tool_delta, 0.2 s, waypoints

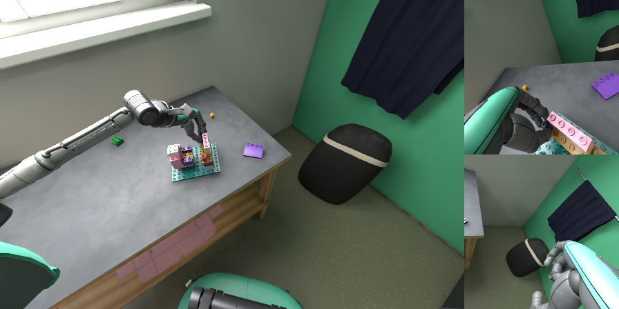R 351 150 136, 0 100 1, 21 -1 98, 28, tips 16 17 107, 16 76 108, 7 43 74, -10 40 66, -22 40 59. L -125 426 409, 21 98 -5, -30 1 -95, 7, tips 15 -34 124, 25 -56 126, 7 -56 125, -11 -43 56, -22 -42 51. Base. Head 12 40. Camera 506, -4 79 61, 100 5 0

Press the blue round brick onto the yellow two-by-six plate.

R500500500500500500501t499500500i500500500m500500499r500500500l500500500 L500500498500500500493t502484495i496512495m500506497r500500500l501501501 B500500500
